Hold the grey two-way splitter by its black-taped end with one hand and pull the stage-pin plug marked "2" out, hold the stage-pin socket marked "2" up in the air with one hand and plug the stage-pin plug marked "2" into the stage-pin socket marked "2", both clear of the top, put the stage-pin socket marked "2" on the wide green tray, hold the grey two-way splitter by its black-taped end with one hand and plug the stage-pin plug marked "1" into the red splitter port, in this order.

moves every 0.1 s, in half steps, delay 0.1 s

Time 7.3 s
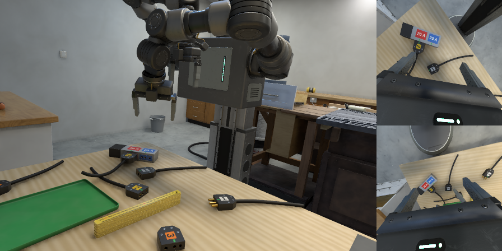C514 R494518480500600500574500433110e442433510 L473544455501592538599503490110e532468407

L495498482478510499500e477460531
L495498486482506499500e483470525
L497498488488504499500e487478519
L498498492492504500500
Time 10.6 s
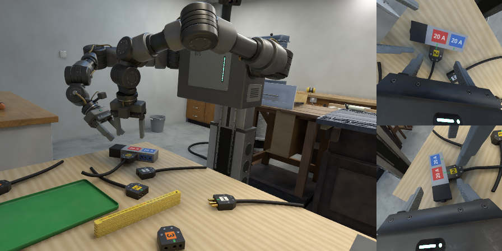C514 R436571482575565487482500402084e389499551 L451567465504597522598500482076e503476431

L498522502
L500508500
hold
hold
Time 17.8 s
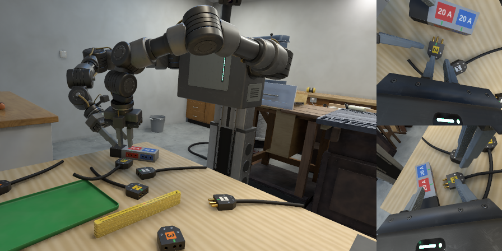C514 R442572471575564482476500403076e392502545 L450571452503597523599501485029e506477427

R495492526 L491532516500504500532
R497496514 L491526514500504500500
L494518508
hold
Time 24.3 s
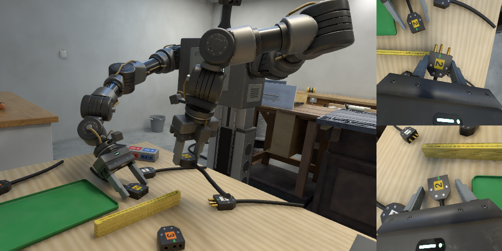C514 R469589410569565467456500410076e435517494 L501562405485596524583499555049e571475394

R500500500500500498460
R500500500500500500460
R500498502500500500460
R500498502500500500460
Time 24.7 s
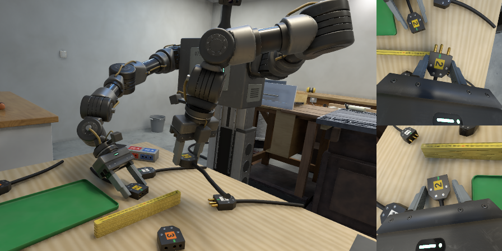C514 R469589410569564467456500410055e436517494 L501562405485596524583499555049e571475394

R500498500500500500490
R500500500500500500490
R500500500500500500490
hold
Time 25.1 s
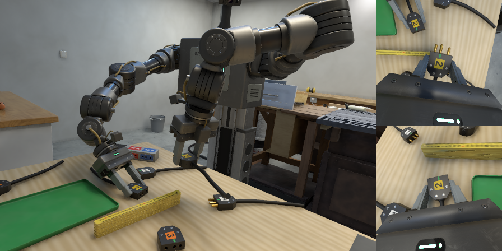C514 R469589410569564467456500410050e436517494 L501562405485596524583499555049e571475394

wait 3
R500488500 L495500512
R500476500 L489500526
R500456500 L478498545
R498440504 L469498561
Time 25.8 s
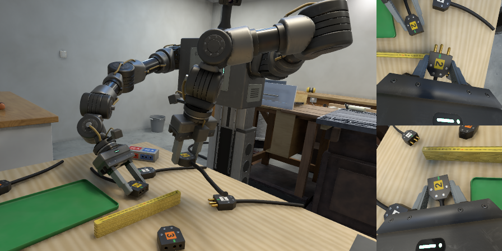C514 R469586410569564467456500410050e434516495 L500562408485596524583499555049e570475394

R500422506500502500500 L463498570
R502418510500506500500 L463498572500502500500e454496508
R509424524500512500500 L467498561e454496510
R512436543500520500500 L474498547e464496508
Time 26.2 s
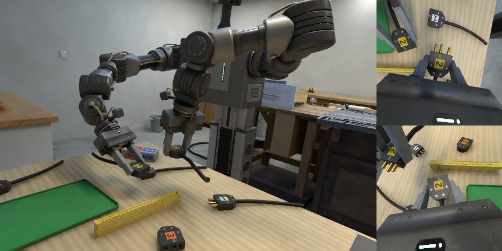C514 R469571411568564464453500412050e426508498 L493562422485596524584499555049e562475395

R519452561500528500500 L481500533
R523466575500534498500 L487498521
R526478583500536498500
R526484583500536498500
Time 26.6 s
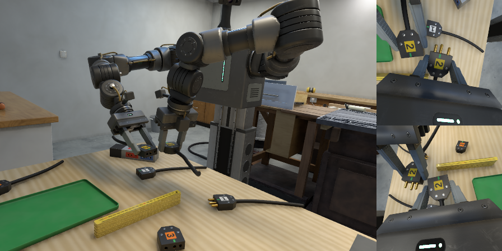C514 R472562424558565450435500424050e410509514 L489561428485596524584499554049e556475396

R536488588500528496500 L500502490
R536492584500522496500
R531500565502516498500
R532504549504504496500
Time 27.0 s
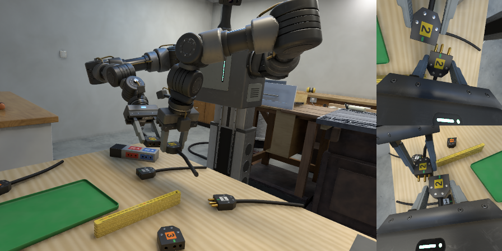C514 R475559438541564435416498445052e402514527 L491562429488596525585497552050e555475396

R531506529504496496490
R520504509502492498490
R514506501502492498460
hold
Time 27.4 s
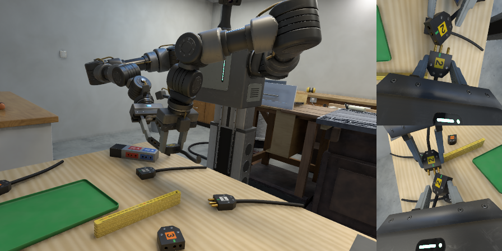C514 R477559443540564434415499448033e401515529 L490562427488597523584498554049e555475396

hold
hold
R508504496
hold
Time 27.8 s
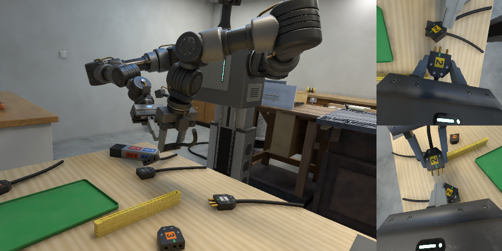C514 R478560444542564435416500446000e401515529 L489561428485596524584499555049e556475396

hold
hold
hold
hold
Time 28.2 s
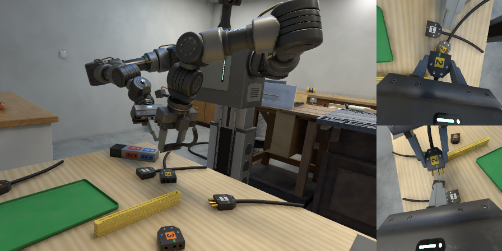C514 R479560443542564436416500445000e401515528 L489562428485596524584499555049e556475396

hold
hold
R504506498502504502540 L502498496504500504500
R510516494506510502540 L507498488510500508500
R519528487512516505540 L515498479517500513500
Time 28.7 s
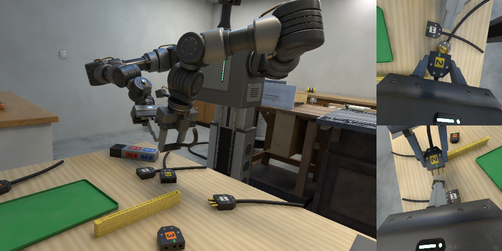C514 R479561443541565436415500447000e402515528 L489561427483595526584500555049e557475396

R525536481514520507540 L521500471523500515500
R527540481516524509540 L521498469527500519500
R525542483518524509530 L521498469529500519500
R523540483518524509500 L519496469527500519500
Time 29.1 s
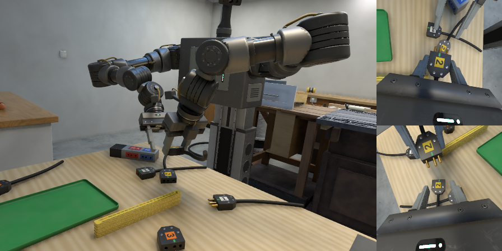C514 R484568440528573438408501460058e409515517 L493561422473587541584500555049e570481393

R523540485516522507500 L519496471525500517500
R520530489512518507500 L517496475521500515500
R514522493508514504500 L513498483516500511500
R506510496504508502500 L506498492
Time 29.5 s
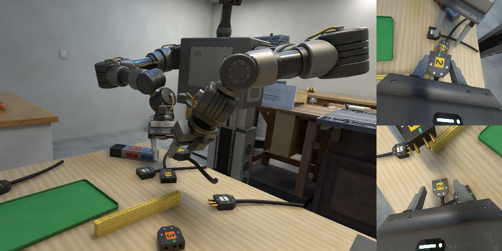C514 R488575437516580442404500473066e420514505 L497561416464575555584501555049e581487392

hold
hold
hold
hold
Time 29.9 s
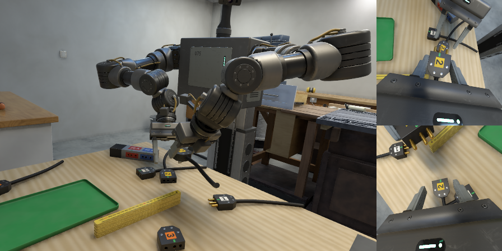C514 R488576436515581443403500476066e422514503 L497561416463574556584501554049e583488392

R502514498
R502532496502500500500
R500546496
R500550496
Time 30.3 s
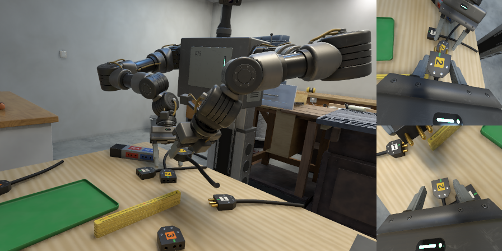C514 R489581436514581443403500476066e423517503 L497561416463574556584501555049e583488392

R500542496500500502500
R500528498
R500514500
hold
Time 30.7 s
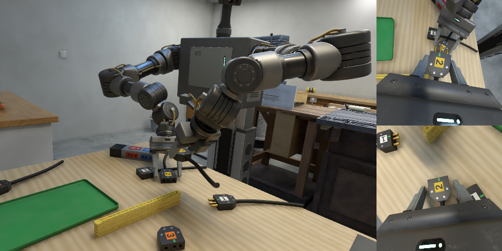C514 R489588435514581444403499475066e424522504 L497561415463574556584501555049e583488392

R500500500
R500498500500500500460
R502498500500500500460
R500498500500500500460
R500500500
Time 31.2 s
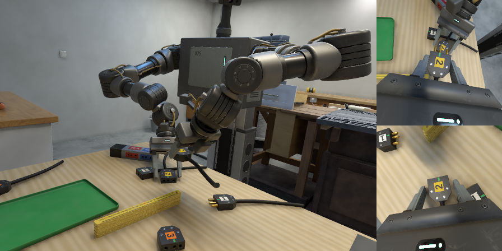C514 R489588435514581444403499475060e424523504 L497561416463574556584501555049e583488392

R500500500500500500460
R500500500500500500490
R500500500500500500490
R500500500500500500490
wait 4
R500490500
R500478500
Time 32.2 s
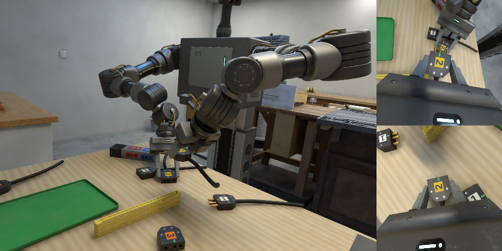C514 R489588435514581444403500475050e424523504 L497561416463574556584501555049e583488392

R500458500 L498500502
R500442502500498500500 L498500504
R496430504498494500500 L496498508
R492426510496486498500 L493498512
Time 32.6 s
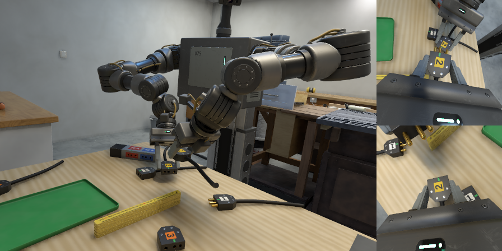C514 R489579435515581443403499474050e423518503 L497561416463574556584501555049e582488392

R481430517494478498500 L489498518
R471438523492470496500 L485498521
R467450527492468496500 L481498527
R465458529490470496500 L481500531
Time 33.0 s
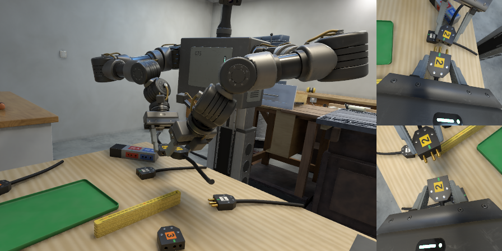C514 R484566438525578443409500459050e415510508 L494560419463574556584501555049e581489392

R473472525492476496500 L478500535e482502499
R481482515496484498500 L478498535e482502497
R492492508 L481498529e482498499
R498496502500498500500 L487500521
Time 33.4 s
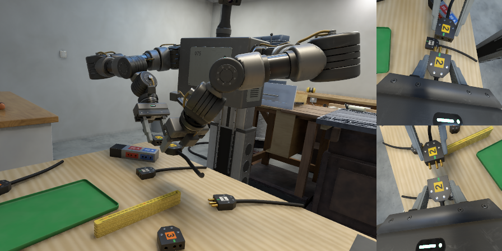C514 R479560443535575444416499446050e406508518 L490560426463574556584501554049e578489392

hold
L498498504
hold
hold
L498500508
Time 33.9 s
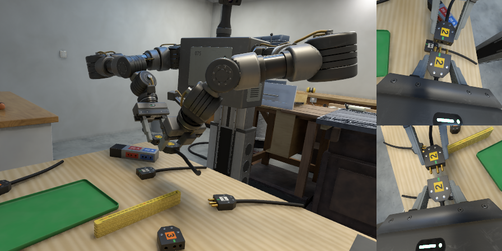C514 R479560443535575444416499446050e406508519 L488560428463574556584501555049e576489392

L493500514502498502500
L493500516
L494500510
L494500510
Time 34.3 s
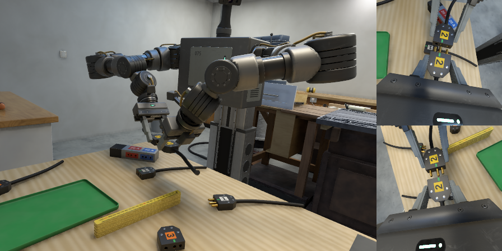C514 R479560443535575444416499446050e406508519 L487561430462573556583501555049e576490392

L491500512
R502500498498500498500 L491498516
R504498494 L491498516502500500500
R506498492498500498500 L489498518504502502500
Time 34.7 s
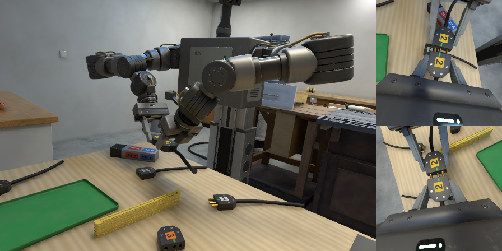C514 R479560443536575444416499446050e405508519 L486561432462573556583501555049e574491392

R506498490496500498500 L487496519
R509498488 L487496521
R511496486 L487496523504502504500
R513496487494500498500 L485494527
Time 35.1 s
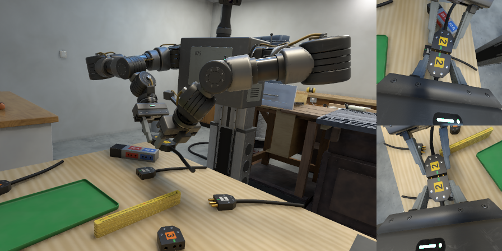C514 R479561442536575444416500446050e405509520 L485561434462574556583500556049e573491392

R515496485 L485496529
R513496485494500496500 L483496529506502504500
R513496483 L483496527
hold
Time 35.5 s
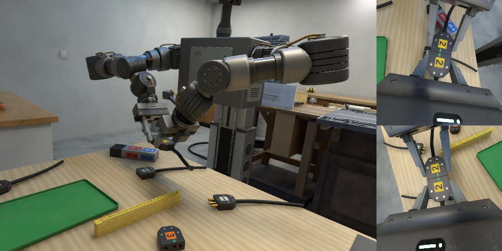C514 R479561443536575444416499446050e405509520 L484561435462573556583501555049e572492392

R515494483 L487496523
R510496490496502500500 L493496514504502502500
R504496498500500500500 L498498506500500502500
R500498502502500500500 L502500500498500500500
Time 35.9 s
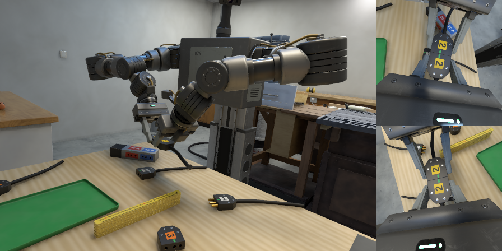C514 R479560442536574444416499446050e405509520 L483560436462573557583500555049e571492392

R496500506504500502500 L504500496496500498500
R496500508 L504502494
hold
R498500504502500500500 L504502494
